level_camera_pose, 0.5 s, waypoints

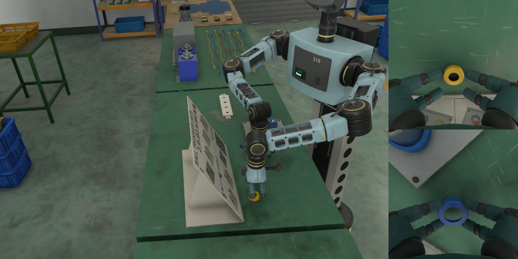R 205 882 1089, 0 100 0, 81 0 -58, 28, tips 19 -22 108, 19 22 109, -19 21 108, -19 -22 108. L 161 871 875, 0 100 0, 3 0 -100, 33, tips 19 25 109, 19 -25 110, -19 -25 109, -19 25 110. Base. Camera 889, -3 56 83, 100 6 0
R551720522500600500581500442028t500500500i500500500m500500500r500500500 L540718469500600500503500400033t500500500i500500500m500500500r500500500 B500500500

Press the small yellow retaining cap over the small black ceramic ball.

R555704539500600500581500442014t500507496i500487493m500488493r500513492 Lt500500501m500501499r500500499
